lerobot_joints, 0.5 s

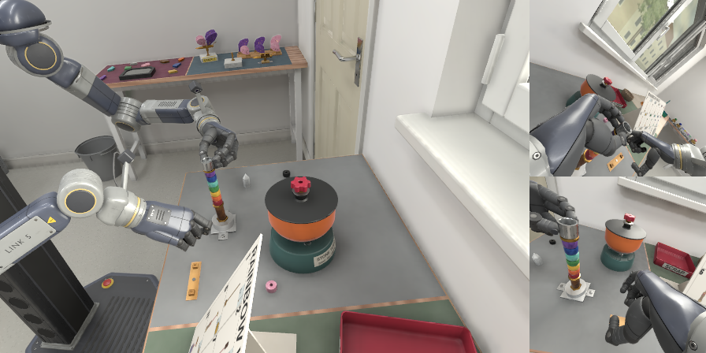R joints 49 34 -77 104 26 -67 46, 504 -78 94, 1 37 -93, 100 -1 1, 29, tips 16 17 107, 16 78 108, 6 44 74, -10 40 66, -22 39 60. L joints 52 38 -69 81 109 -48 9, 539 51 200, -15 -97 -17, -99 16 0, 15, tips 14 -33 123, 24 -63 125, 6 -63 125, -10 -43 56, -22 -41 51. Torso joints 549. Base. Camera 769 -540 585, -15 80 -58, 99 12 -8
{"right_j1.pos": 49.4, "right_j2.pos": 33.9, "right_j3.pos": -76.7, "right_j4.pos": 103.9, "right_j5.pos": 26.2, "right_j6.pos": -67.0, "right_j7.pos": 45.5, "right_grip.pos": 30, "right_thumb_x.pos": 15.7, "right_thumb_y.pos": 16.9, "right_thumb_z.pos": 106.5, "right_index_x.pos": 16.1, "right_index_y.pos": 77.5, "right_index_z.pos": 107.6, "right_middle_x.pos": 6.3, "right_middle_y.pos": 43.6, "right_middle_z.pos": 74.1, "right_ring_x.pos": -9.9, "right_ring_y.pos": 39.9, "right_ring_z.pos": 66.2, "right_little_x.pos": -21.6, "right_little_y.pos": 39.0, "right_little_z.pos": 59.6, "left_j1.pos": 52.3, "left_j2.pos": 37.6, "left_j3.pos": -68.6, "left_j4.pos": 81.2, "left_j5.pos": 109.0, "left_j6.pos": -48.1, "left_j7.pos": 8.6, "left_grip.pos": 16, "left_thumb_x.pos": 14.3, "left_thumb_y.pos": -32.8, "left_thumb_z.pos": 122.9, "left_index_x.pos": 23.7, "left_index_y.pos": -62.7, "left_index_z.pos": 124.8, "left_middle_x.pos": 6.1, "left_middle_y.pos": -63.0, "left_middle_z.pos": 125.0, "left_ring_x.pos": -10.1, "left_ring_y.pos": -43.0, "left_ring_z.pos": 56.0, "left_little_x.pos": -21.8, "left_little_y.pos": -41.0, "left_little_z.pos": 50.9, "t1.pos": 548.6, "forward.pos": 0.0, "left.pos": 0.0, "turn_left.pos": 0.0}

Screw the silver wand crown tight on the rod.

{"right_j1.pos": 49.6, "right_j2.pos": 33.8, "right_j3.pos": -76.8, "right_j4.pos": 104.2, "right_j5.pos": 26.2, "right_j6.pos": -67.1, "right_j7.pos": 45.5, "right_grip.pos": 30, "right_thumb_x.pos": 15.5, "right_thumb_y.pos": 16.9, "right_thumb_z.pos": 106.7, "right_index_x.pos": 16.8, "right_index_y.pos": 78.2, "right_index_z.pos": 108.1, "right_middle_x.pos": 6.3, "right_middle_y.pos": 43.6, "right_middle_z.pos": 74.2, "right_ring_x.pos": -9.9, "right_ring_y.pos": 39.8, "right_ring_z.pos": 66.2, "right_little_x.pos": -21.4, "right_little_y.pos": 39.0, "right_little_z.pos": 59.7, "left_j1.pos": 40.0, "left_j2.pos": 47.9, "left_j3.pos": -63.1, "left_j4.pos": 63.0, "left_j5.pos": 122.5, "left_j6.pos": -65.8, "left_j7.pos": -2.6, "left_grip.pos": 0, "left_thumb_x.pos": 15.7, "left_thumb_y.pos": -40.9, "left_thumb_z.pos": 121.0, "left_index_x.pos": 23.0, "left_index_y.pos": -57.1, "left_index_z.pos": 124.2, "left_middle_x.pos": 6.3, "left_middle_y.pos": -55.7, "left_middle_z.pos": 122.5, "left_ring_x.pos": -10.1, "left_ring_y.pos": -42.0, "left_ring_z.pos": 57.9, "left_little_x.pos": -21.1, "left_little_y.pos": -40.7, "left_little_z.pos": 52.8, "t1.pos": 548.5, "forward.pos": 0.1, "left.pos": 0.0, "turn_left.pos": 0.0}
